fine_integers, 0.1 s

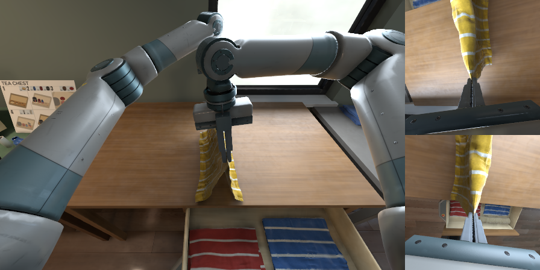R 400 -69 1057, -16 -16 -97, 0 -99 17, 3. L 743 -67 1057, 7 -17 -98, 0 99 -17, 3. Base. Head 0 45. Camera 138 0 1411, 70 0 -71, 0 -100 0
40035,-6913,105685,29657,-140,-2350,253,74259,-6690,105713,-145,30625,-2611,250,0,0,0,11,7869

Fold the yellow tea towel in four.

39152,-10475,109111,28897,-354,-3040,118,73256,-10411,109196,-202,30270,-3580,0,-1,-7,0,11,7844
